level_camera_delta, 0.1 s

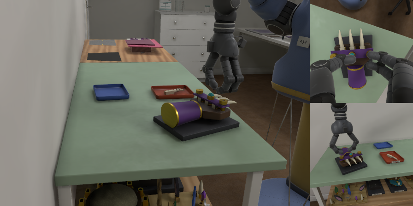R 207 289 921, 1 100 -1, 39 -2 -92, 27, tips 0 -25 159, 15 24 160, -15 24 160. Camera 1225, 1 34 94, 100 -3 0

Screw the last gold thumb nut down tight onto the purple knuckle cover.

R494499509500463500499t500500500i500500500m500500500
